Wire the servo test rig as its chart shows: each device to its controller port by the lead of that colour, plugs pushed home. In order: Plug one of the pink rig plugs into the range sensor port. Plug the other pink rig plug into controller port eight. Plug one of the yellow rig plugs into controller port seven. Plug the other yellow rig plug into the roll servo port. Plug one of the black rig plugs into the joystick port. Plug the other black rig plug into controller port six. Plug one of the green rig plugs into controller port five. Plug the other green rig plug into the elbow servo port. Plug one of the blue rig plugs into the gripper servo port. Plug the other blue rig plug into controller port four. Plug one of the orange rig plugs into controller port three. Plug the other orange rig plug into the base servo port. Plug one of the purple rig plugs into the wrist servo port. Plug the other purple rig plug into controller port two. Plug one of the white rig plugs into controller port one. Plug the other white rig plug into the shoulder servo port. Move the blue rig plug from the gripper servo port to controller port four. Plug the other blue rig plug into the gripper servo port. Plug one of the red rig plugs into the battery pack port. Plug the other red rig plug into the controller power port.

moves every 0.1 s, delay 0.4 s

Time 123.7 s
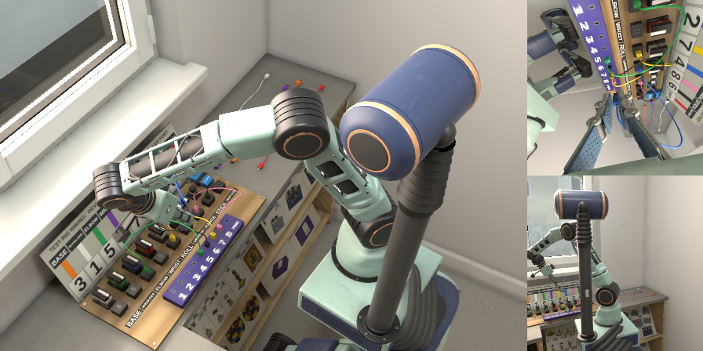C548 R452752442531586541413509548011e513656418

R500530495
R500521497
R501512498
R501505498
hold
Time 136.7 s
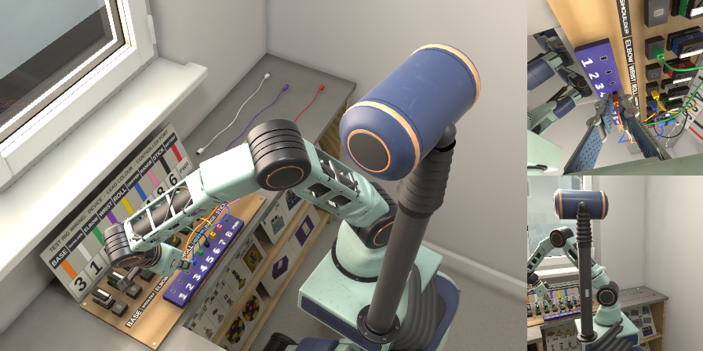C548 R450777430525587543413501549011e504664408

R500503498501500501500
R499507496
R499508497501499501500
R499506499
R500506500
R500508500
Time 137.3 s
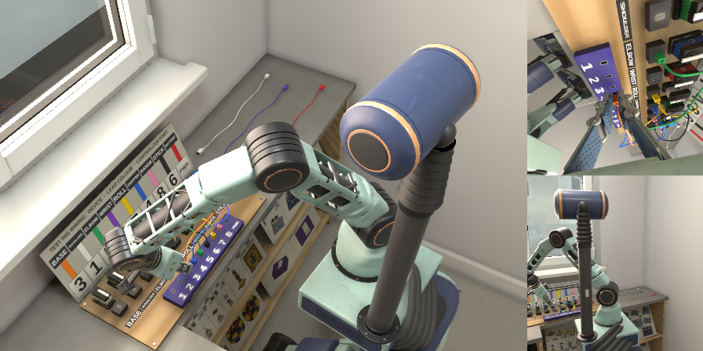C548 R450779430524587543413500549011e503664407

hold
R500505501500500500500
hold
R500504501
hold
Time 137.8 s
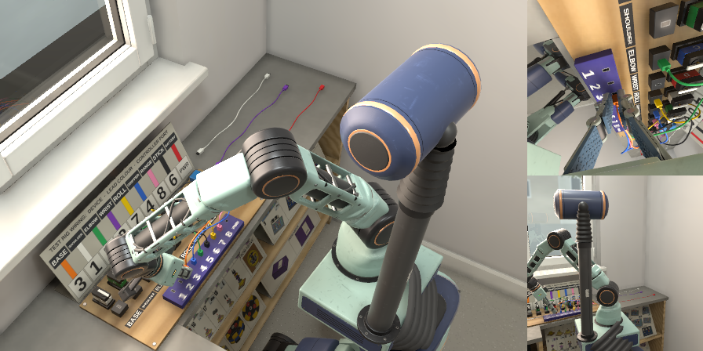C548 R450782429523586545413498549011e502666405

R500506501
R500508501
R500508501
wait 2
R500502501
R499501500499500500510
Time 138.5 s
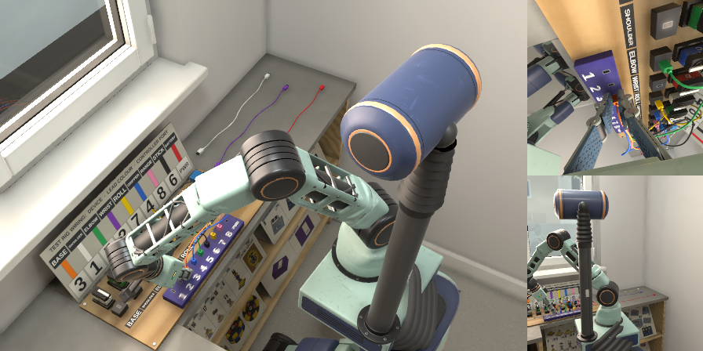C548 R450783429523586545413498549011e501667405

R499500500499500500509
hold
hold
R500499500
R500495500
R500490500
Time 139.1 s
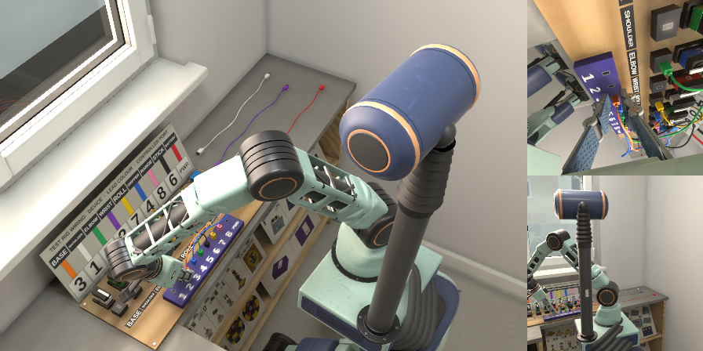C548 R449783429524586544413499549020e501667405

R500479501500499500500
R501469503500497499509
R503460507499492496500
R506455512497486492500
R509458520495479487500
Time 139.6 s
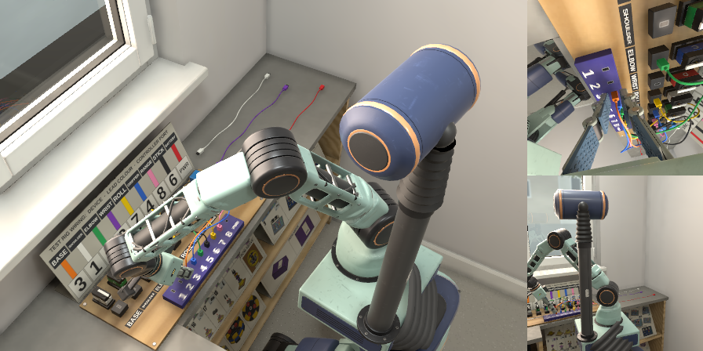C548 R450780429523586544412499548020e502666406

R512465526494473483500
R514476532494469481500
R515487534493469481500
R516494537493468479500
R516498537493468479500
